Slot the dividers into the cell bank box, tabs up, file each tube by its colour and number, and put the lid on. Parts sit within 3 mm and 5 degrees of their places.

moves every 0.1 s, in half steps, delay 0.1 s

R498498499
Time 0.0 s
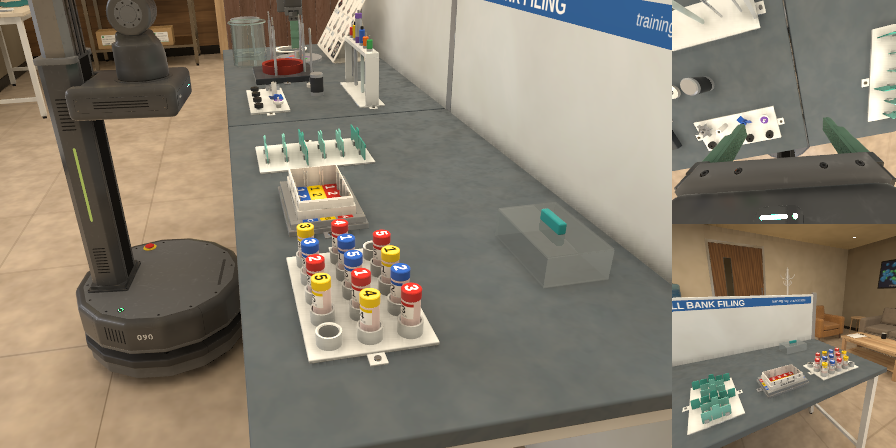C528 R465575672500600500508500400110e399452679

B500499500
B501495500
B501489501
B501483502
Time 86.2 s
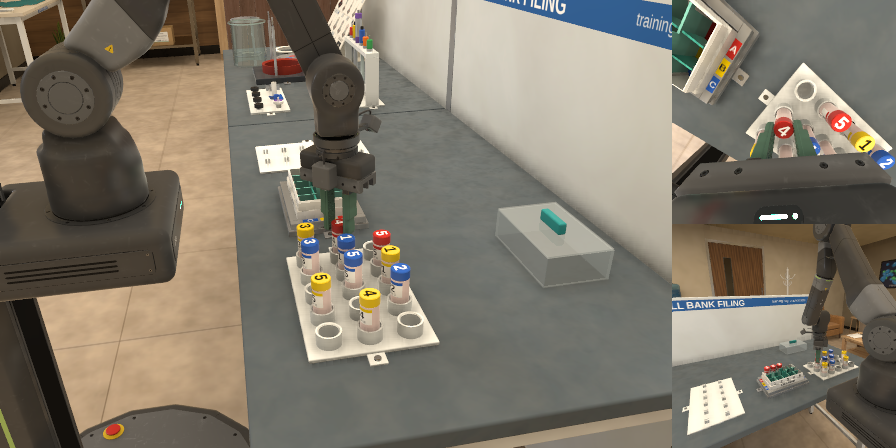C528 R498610457500600500584500445026e470464468

R497442501
R499418502
R498408513
R496412531
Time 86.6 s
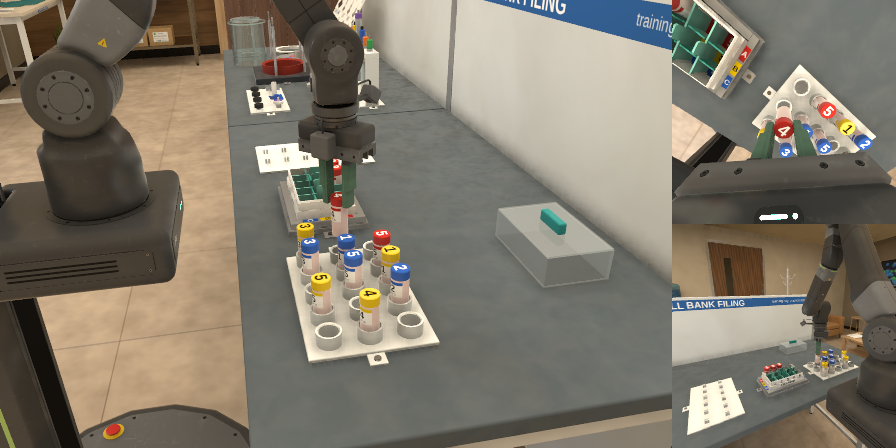C528 R498596457500600500584500445026e459457466

R495432562
R496454589
R497478609
R497492618
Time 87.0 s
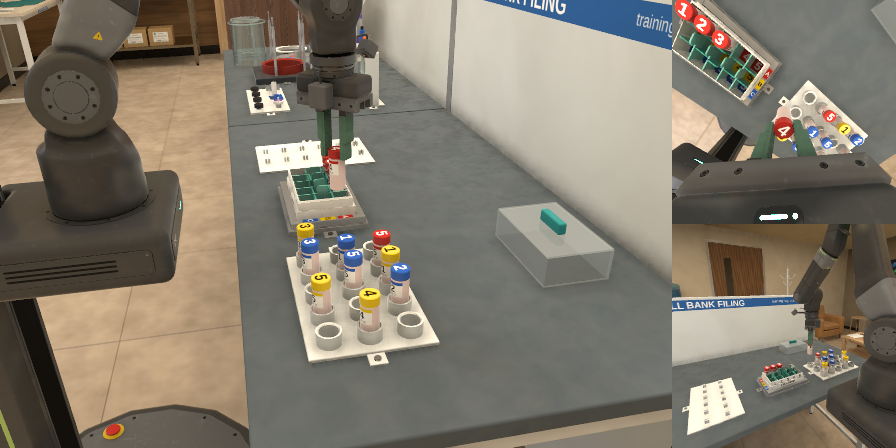C528 R498583472500600500584500445026e444450468

R494500615
R496502602
R495504582
R498508561
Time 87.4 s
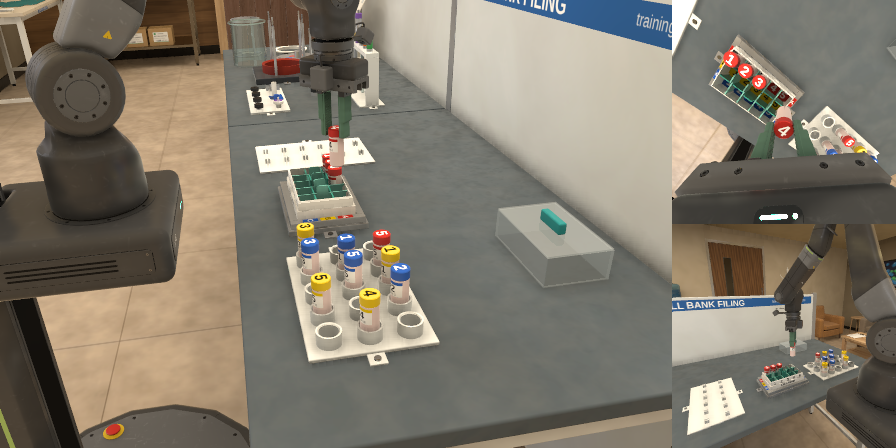C528 R497583496500600500584500445026e442451478

R498520537
R499528517
R499526506
R497516501
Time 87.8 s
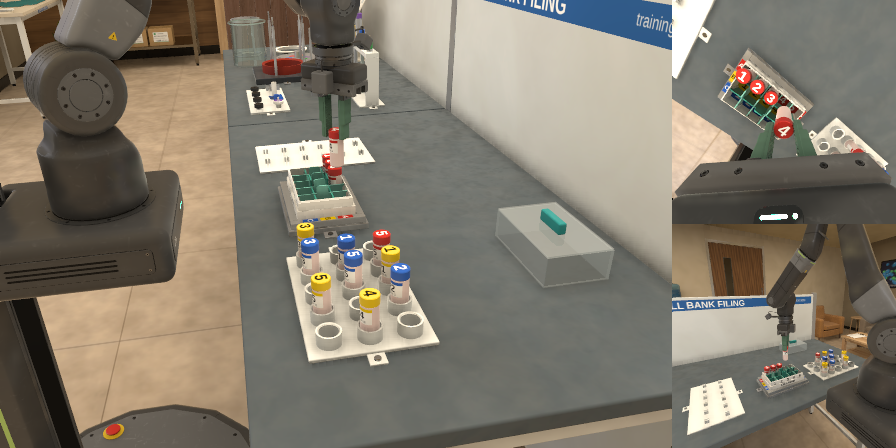C528 R497588503500600500584500445026e445454484

R498506499
R499502497
hold
hold
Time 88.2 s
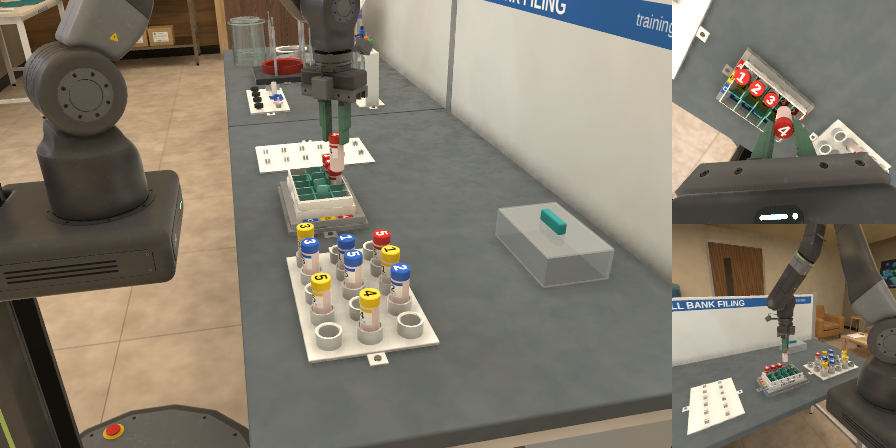C528 R497589503500600500584500445026e446455486

R498506499
R498518499
R498536499
R500552500
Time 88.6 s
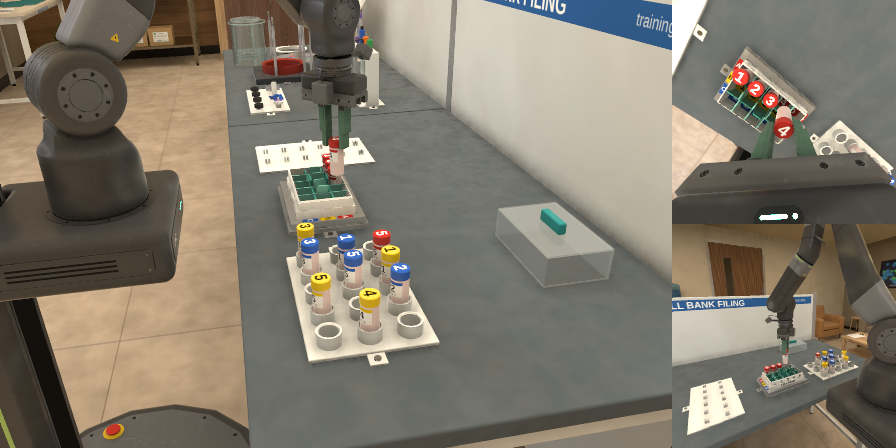C528 R497592503500600500584500445026e448456487

R500558500
R498556499
R496544498
R499532497
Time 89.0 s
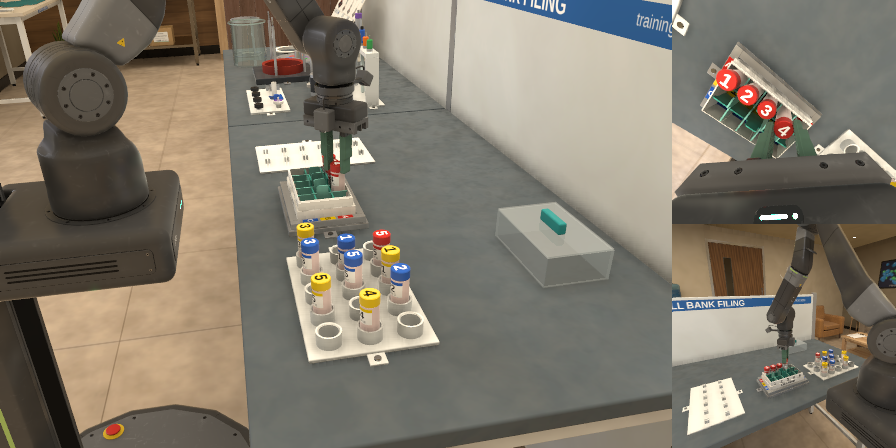C528 R497605503500600500584500445026e456462493

R499520497
R498510499
R498502499
hold
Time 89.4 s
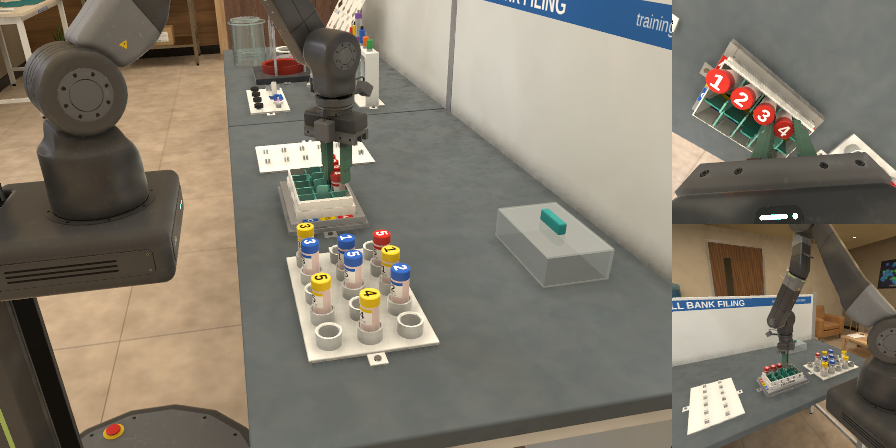C528 R497608503500600500584500445026e459465495

hold
R498502499500500500510
R498502499500500500509
hold
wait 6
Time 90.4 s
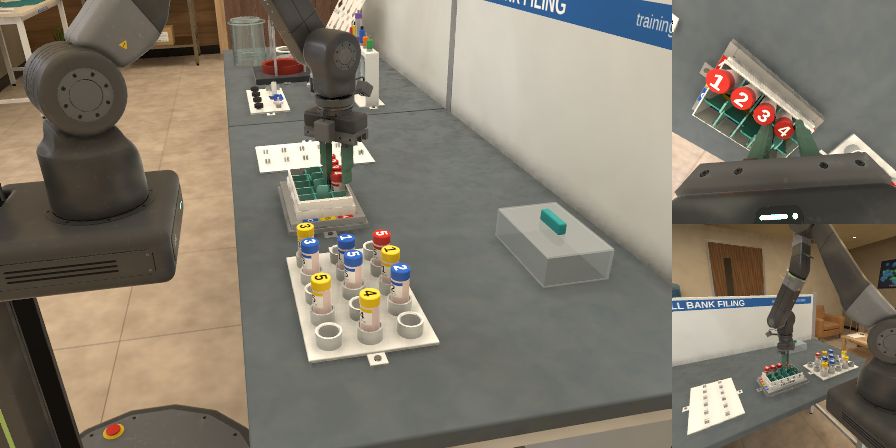C528 R497609503500600500584500445035e459465495

hold
R499492497
R499480497
R498464495
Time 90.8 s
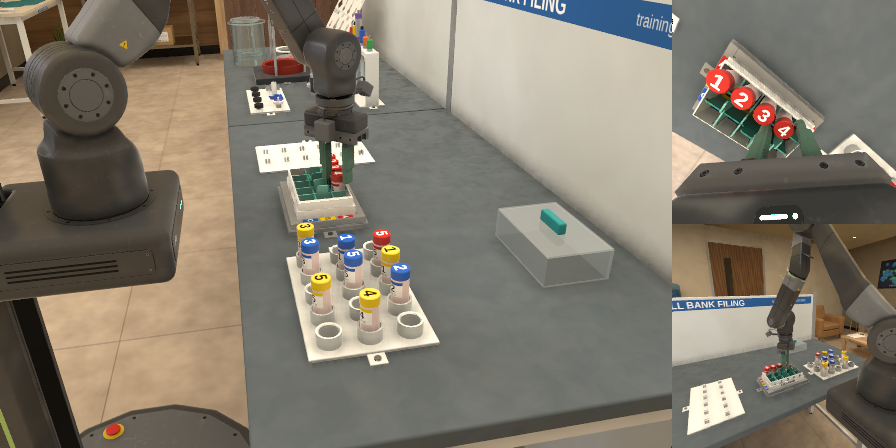C528 R497608503500600500584500445035e459465495

R501450489
R507454470
R515472445
R523488418
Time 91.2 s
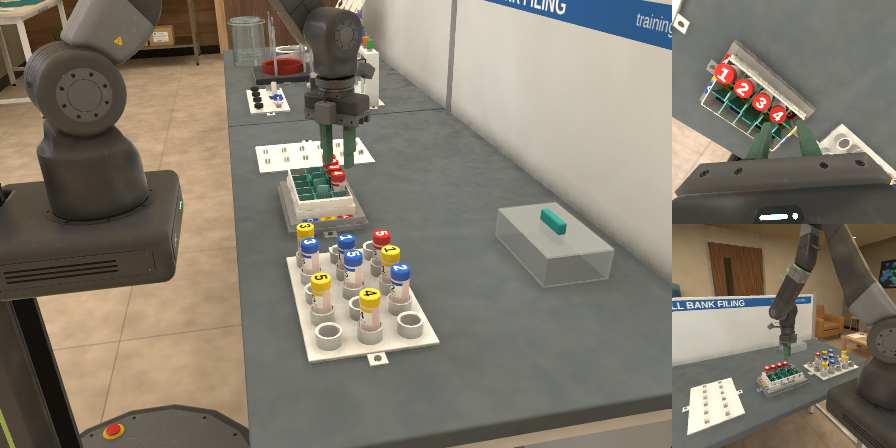C528 R498599499500600500584500445035e454460489

R530496399
R535498388
R535498384
R534500386
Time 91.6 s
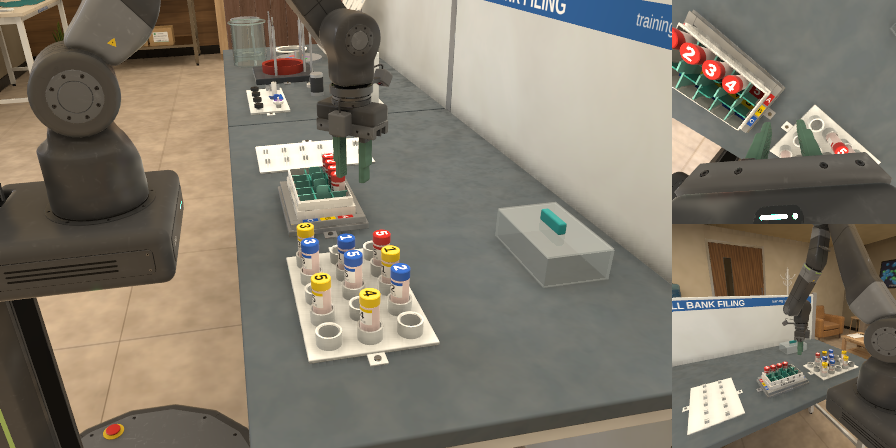C528 R505598477500600501584501445035e459459478

R532500391
R530502404
R525506419
R517518440
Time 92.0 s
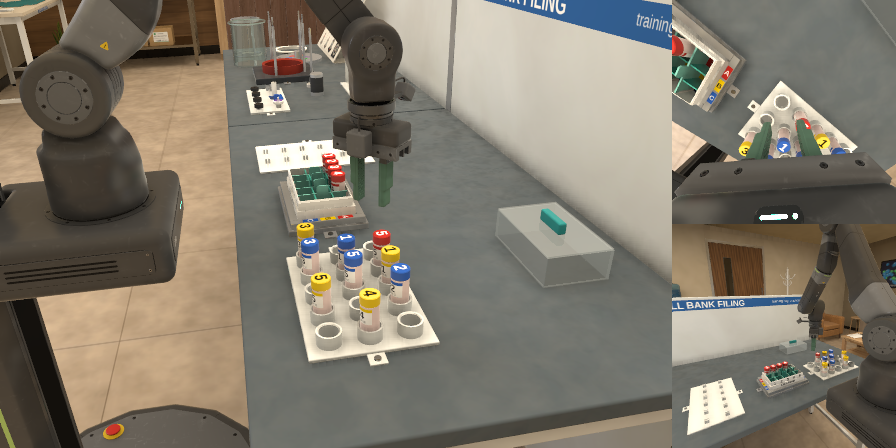C528 R512598455500600501584501445035e465460465

R511534459
R507544477
R502544490
R498534499
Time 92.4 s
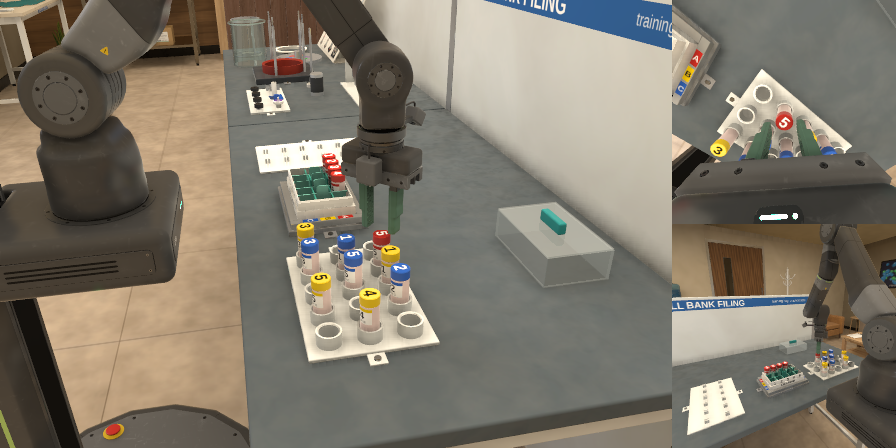C528 R515605447500600501584501445035e472465460

R497522501
R499510502
hold
hold
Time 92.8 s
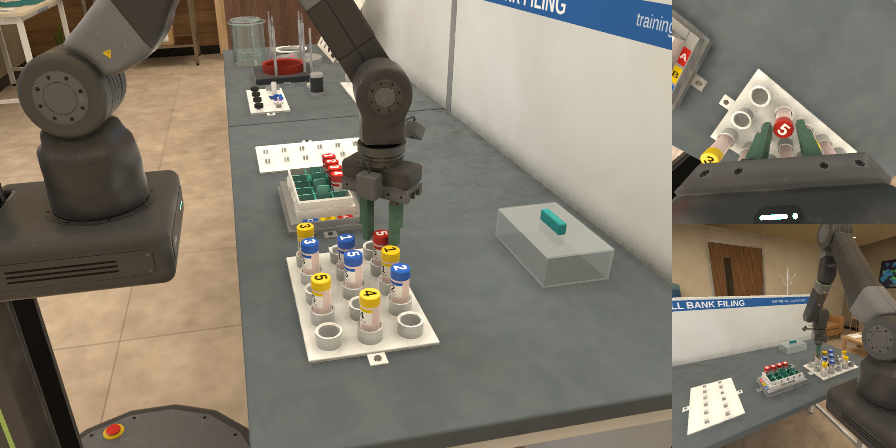C528 R515611447500600500584500445035e476469460

hold
hold
hold
R497500501
hold
hold
R497498501
hold
R497498501500500500486
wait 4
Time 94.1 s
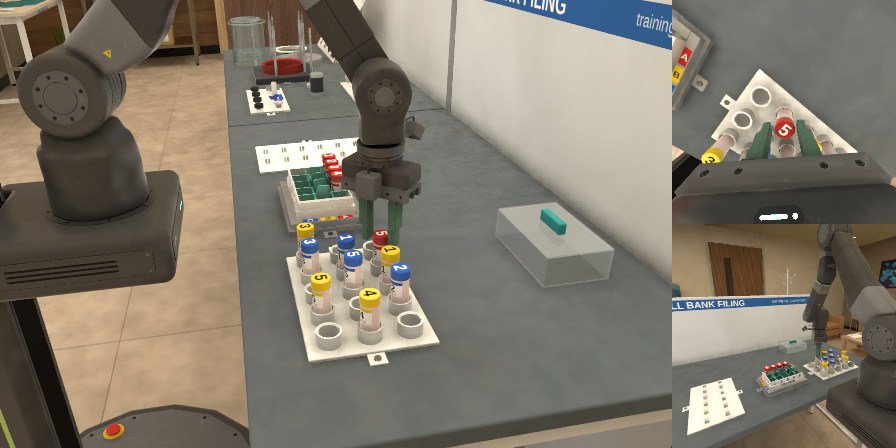C528 R515611447500600500584500445035e476469461

hold
R498496499
R498484499
R498466499
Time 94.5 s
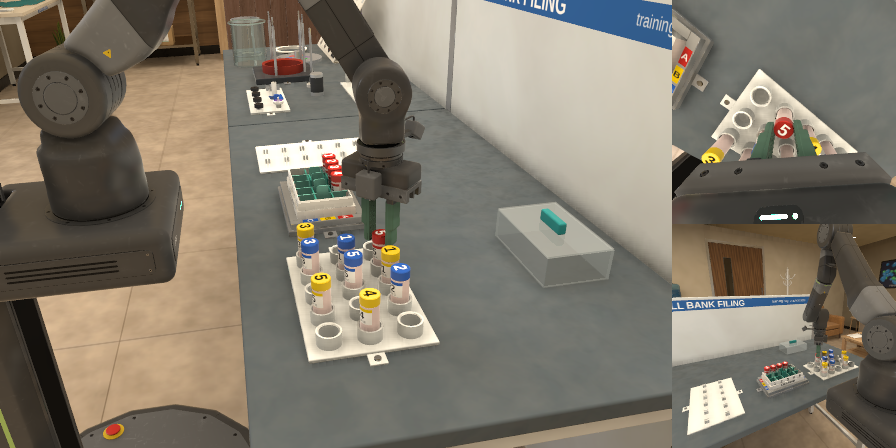C528 R515610447500600500584500445026e476468461

R497438501
R498414504
R494404517
R487412536
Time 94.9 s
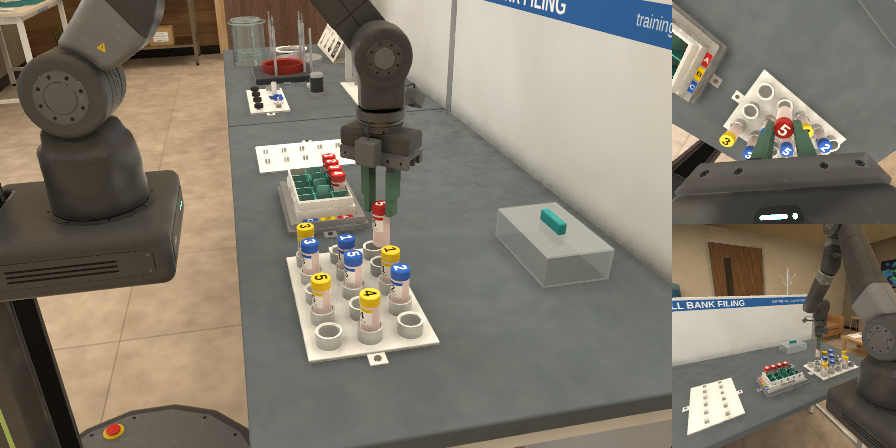C528 R515598448500600500584500445026e467461460

R477434567
R466460595
R460480612
R458494617
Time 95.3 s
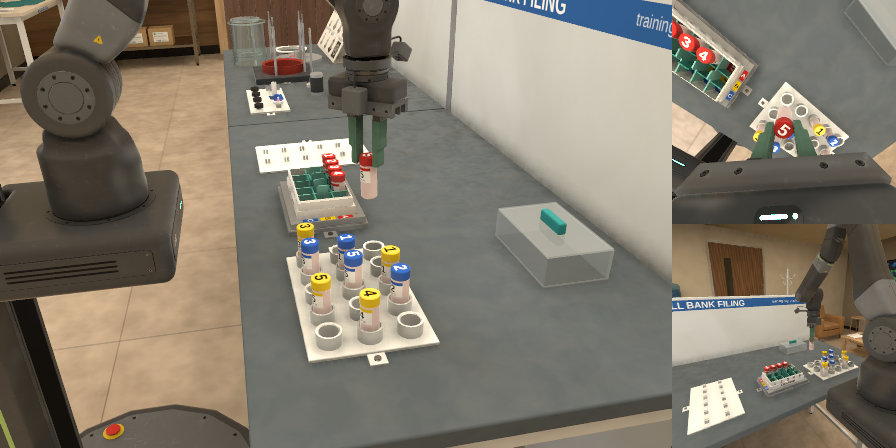C528 R509583464500600500584500445026e452453465

R460500614
R463502606
R471502586
R476506564
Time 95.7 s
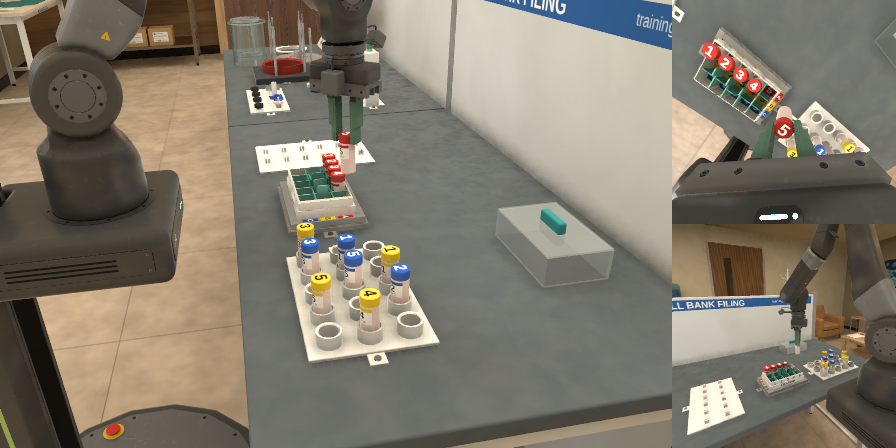C528 R502583485500600500584500445026e445452475

R486520540
R492530523
R497526507
R497518501
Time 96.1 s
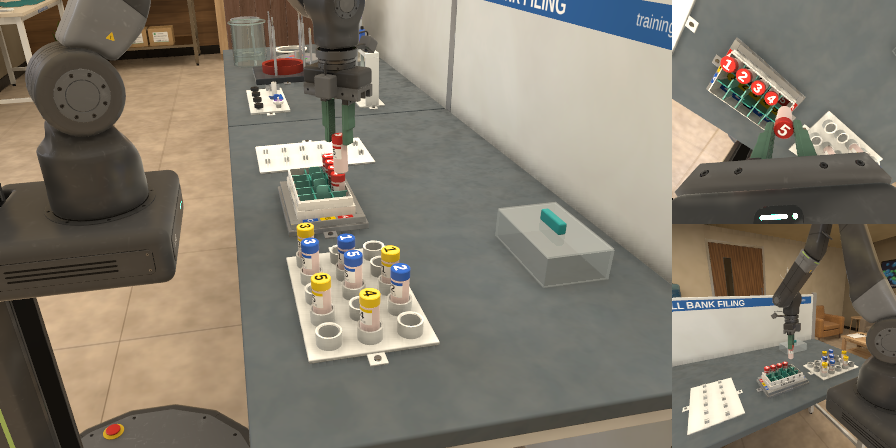C528 R498587496500600500584500445026e446453481

hold
hold
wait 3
R499500497
hold
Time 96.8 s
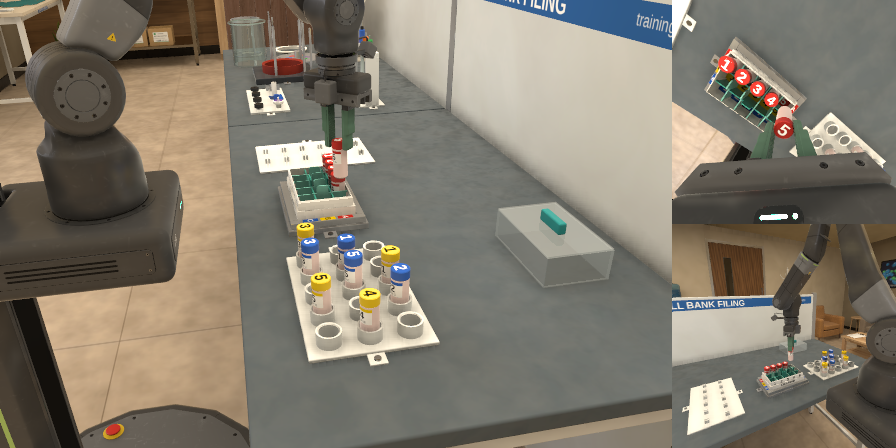C528 R498589496500600500584500445026e448454482

hold
hold
R498506499502500501500
R498518499504500502500
R501538498
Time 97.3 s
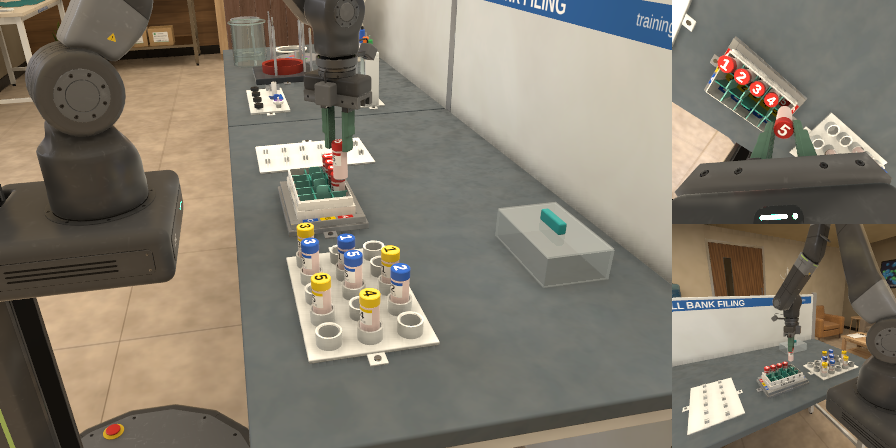C528 R498590495499600501584501445026e448455482

R499552497502500501500
R498558499
R498554499
R498544499
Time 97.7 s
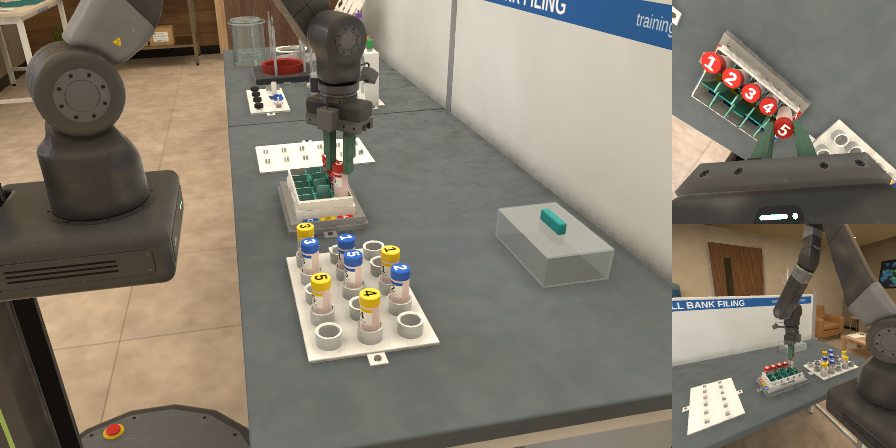C528 R498602495499600502584502445026e456460486

R498532499
R498520499
R498510499
hold
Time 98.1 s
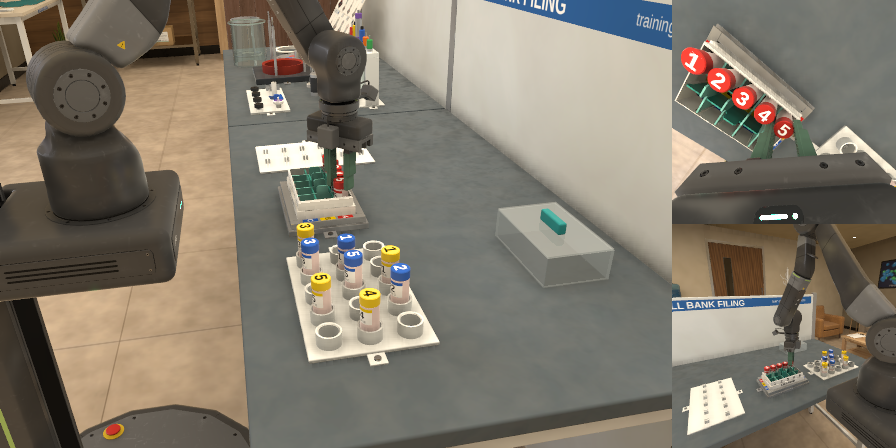C528 R498608495499600502584502445026e462465490

hold
R499502497500500500510
R499502497500500500509
hold
R498502499
